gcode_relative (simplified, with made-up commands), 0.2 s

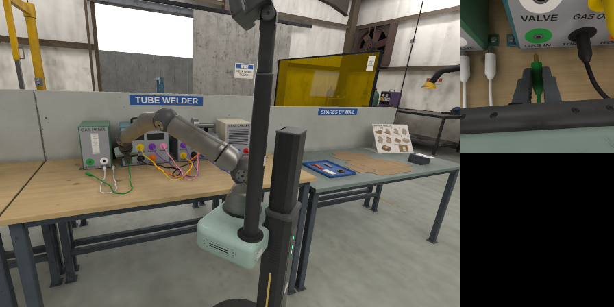R 811 -62 55, 49 -44 -75, -59 -80 8, 14. Base. Camera -348 832 530, 46 -84 -28, -87 -49 5

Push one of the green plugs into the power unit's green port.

G91 G1 X10.2 Y-13.0 Z-0.7 A0.0 B-0.2 C-0.3 S0.0
